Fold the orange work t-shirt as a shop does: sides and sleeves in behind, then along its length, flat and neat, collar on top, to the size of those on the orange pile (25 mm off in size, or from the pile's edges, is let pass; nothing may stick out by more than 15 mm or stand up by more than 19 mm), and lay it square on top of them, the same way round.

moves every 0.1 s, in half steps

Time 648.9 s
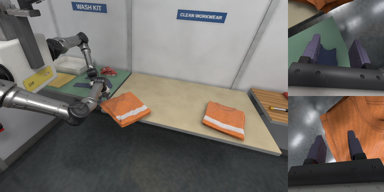C534 R430669477498599515578492562042e421626389 L411675508534584458422500437061e363581578

R493514514482498504500
R492516512482498504500
R494520511483500506500
R496526511483500506500
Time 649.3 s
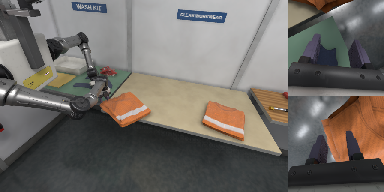C534 R428673480494600502578503563040e419624398 L411675508534584458422500437061e363581578

R495530509485498505500
R497528508490500502500
R499518503494500501500
hold
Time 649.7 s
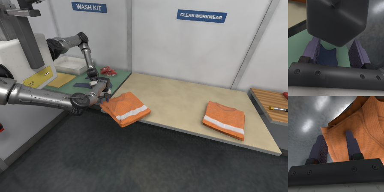C534 R427678481492599493577511563040e416624404 L411675508534584458422500437061e363581578

hold
hold
hold
R501504502
R503510501502500499500
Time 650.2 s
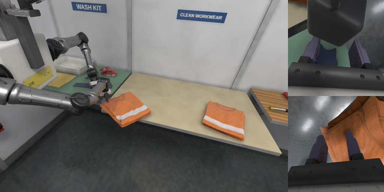C534 R428679481492599493577511563040e416624405 L411675508534584458422500437061e363581578

R501512502
R500510500
R500508500
R500508500
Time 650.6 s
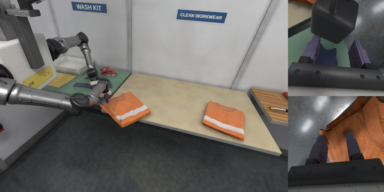C534 R428681481492600494577510563040e416624405 L411675508534584458422500437061e363581578

R500506500
R500506500
hold
R500504500
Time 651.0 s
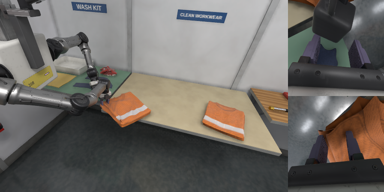C534 R428682481492600494577510563040e415625405 L411675508534584458422500437061e363581578

hold
hold
R497504497500500500490
R497504497500500500490
R497504497499500503490
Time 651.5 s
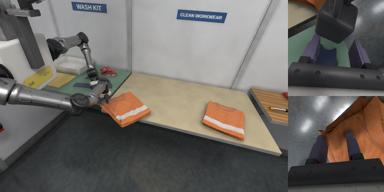C534 R428682481493600494577509563040e415625404 L411675508534584458422500437061e363581578

R497504497
R497504497500500500490
R497504497500500500490
R497504497499500503490
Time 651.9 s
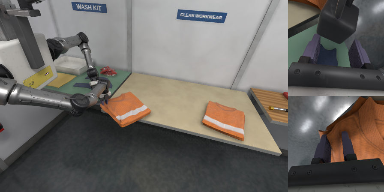C534 R428682481493600494577509563021e415625404 L411675508534584458422500437061e363581578

R497504497499500503490
R498502496498500501490
R498504496500500500492
R499504498500502500494
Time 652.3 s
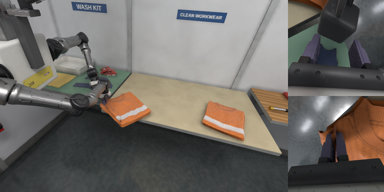C534 R427682481492600494577510563005e415625404 L411675508534584458422500437061e363581578

hold
hold
R501492497503500503500
R504482498506500504500
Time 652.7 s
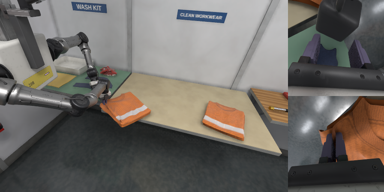C534 R428681481491600496577509563005e416625403 L411675508534584458422500437061e363581578

R508476498509500505490
R513472499511500506500
R516468497512500508500
R520464495512500508500
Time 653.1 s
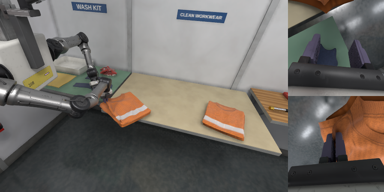C534 R430675480487599504577508563005e418624399 L411675508534584458422500437061e363581578

R524464495514500507500
R527466496517500508500
R531470495515502509500
R534472493515500509500
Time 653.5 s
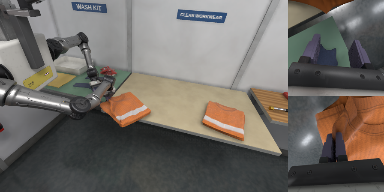C534 R437667479481597515577505564005e421623395 L411675508534584458422500437061e363581578

R539474493515500509500
R541478492515502509500
R539482493514502507500
R539486493514502507500
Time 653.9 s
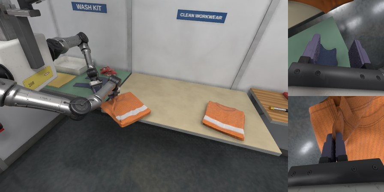C534 R445663478475593526577503564005e423621392 L411675508534584458422500437061e363581578

R539490493514502507500
R539492493513502505500
R535496495511500506500
R531498495509500505500
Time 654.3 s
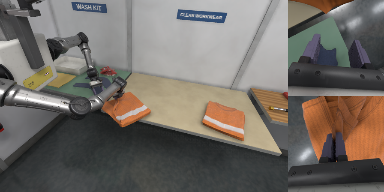C534 R453661476470589535577501563005e424620391 L411675508534584458422500437061e363581578

R519498498505502502500
hold
hold
hold
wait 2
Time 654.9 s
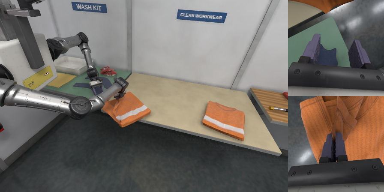C534 R455661476470588536578500563005e424620391 L411675508534584458422500437061e363581578

hold
hold
L510500489499500498460
L522498477499500498460
L532498465499500498460
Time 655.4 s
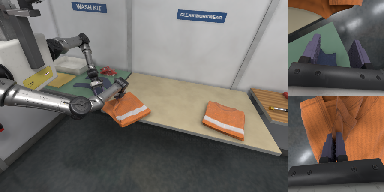C534 R455661476470588536578500563005e424620391 L414674505535584458422500437061e365582578

L538500458
L542500457497500499500
L545498453497500499460
L546498452499500498460
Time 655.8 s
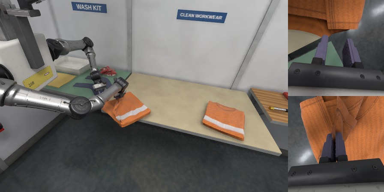C534 R455661476470589536578500563005e424620391 L423674495535583456422500437028e374590576

L546500451498500496467e551532481
L541506455e552528478
R500500500 L537510461
L531512466
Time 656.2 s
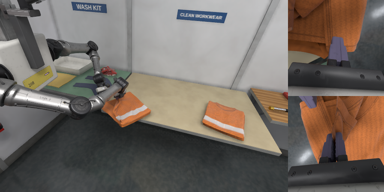C534 R455661476470589536578500563005e424620391 L432676486536582456422501437000e385597571

L525512473
L513508485
hold
L498500501
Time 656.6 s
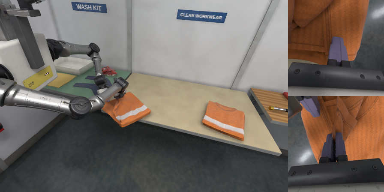C534 R455661476470588536578500563005e424620391 L435677483536582456422501437000e389600568

hold
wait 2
L500500500
L502504499498502501500
L502508499
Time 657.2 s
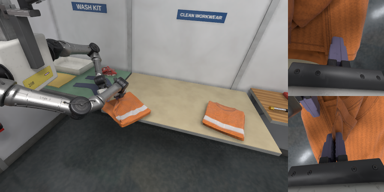C534 R455661476470588536578500563005e424620391 L435678483536582455422500437000e389600568

L502510499
L500510500
L500508500
L500506500
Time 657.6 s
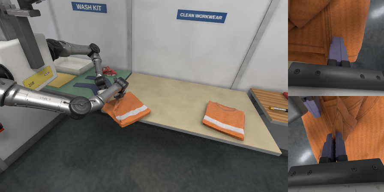C534 R455661476470588536578500563005e424620391 L435680483536582455422500438000e389601568

L500506500
L500508500
L500508500
L500506500
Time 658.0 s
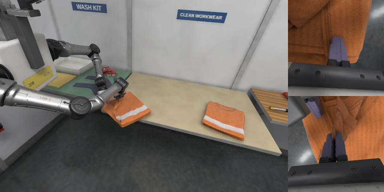C534 R455661476470588536578500563005e424620391 L435681483536582455422500438000e389602568

hold
L500500500
hold
hold
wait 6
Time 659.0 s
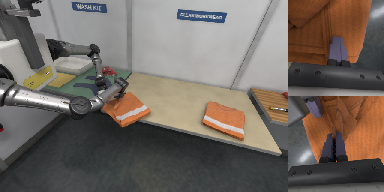C534 R455661476470588536578500563005e424620391 L435681483536582455422500438000e389601568

L505502502
L509502505
L511502506
L514502507
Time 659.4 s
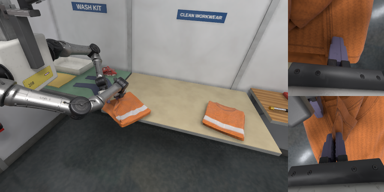C534 R455661476470588536578500563005e424620391 L436681483536582455422499438000e390601568

L515502509
L517502508
L517502508
L517500508
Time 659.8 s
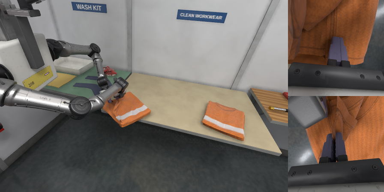C534 R455661476470588536578500563005e424620391 L439681485535582455422499438000e390600567

L517500508
L514502507
hold
hold
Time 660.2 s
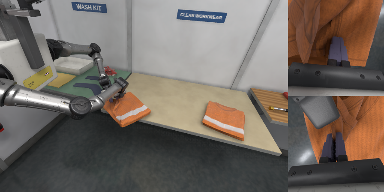C534 R455661476470588536578500563005e424620391 L441681486536582455422500438000e391600567

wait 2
L503502501
L503502503
L506502504
L508502503
L506502504
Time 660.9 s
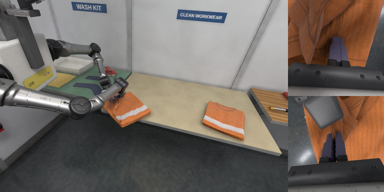C534 R455661476470588536578500563005e424620391 L442681486536582455422499438000e391599567

hold
L503502501
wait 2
L503494501500498500500
L502484504
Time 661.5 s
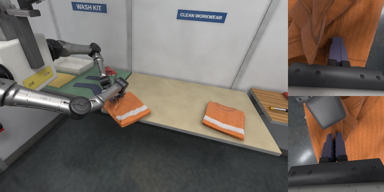C534 R455661476470588536578500563005e424620391 L442680487536582455422499437000e391599567

L496474511
L494468520
L500472529
L512480536
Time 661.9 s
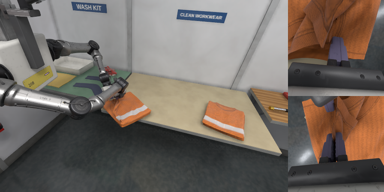C534 R455661476470588536578500563005e424620391 L442674491536582455422500437000e388594570

L525492539
L535500537
L538510529
L539516522
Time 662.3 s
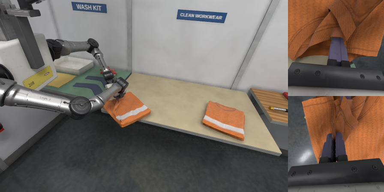C534 R455661476470588536578500563005e424620391 L449674498536582455422499437000e387591571

L530524513502500499500
L520524504
L509516500
hold
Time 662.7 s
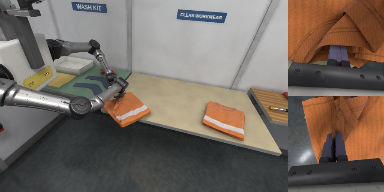C534 R455661476470589536578500563005e424620391 L453679500536582456422500437000e391593569

hold
L500500500
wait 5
L501500497
L505502496
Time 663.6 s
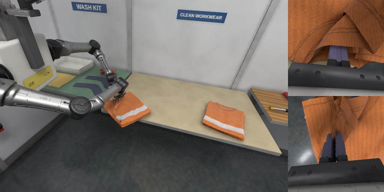C534 R455661476470588536578500563005e424620391 L453679500536582456422500437000e391593569

L507504492
L509504491
L507504492
L506504493
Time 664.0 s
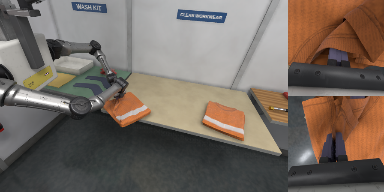C534 R455661476470589536578500563005e424620391 L455679498536582456422500437000e393595568

L504504494
L503506497
L502508499
L502508499
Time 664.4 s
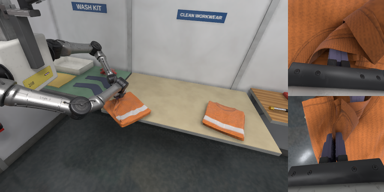C534 R455661476470589536578500563005e424620391 L456681497536582456422500437000e394596567

L500506500
L500506500
L500500500
hold
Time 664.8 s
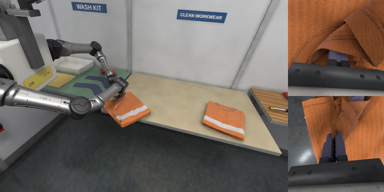C534 R455661476470588536578500563005e424620391 L456681497536582456422500437000e394596567

hold
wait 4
L500502500
L499502498
L497502497
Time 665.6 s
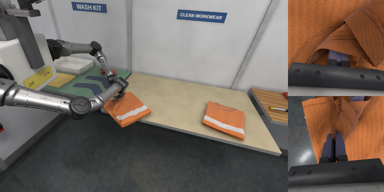C534 R455661476470588536578500563005e424620391 L456681497536582456422500437000e394596567

L493502494
L491502491
L490504492
L490502492
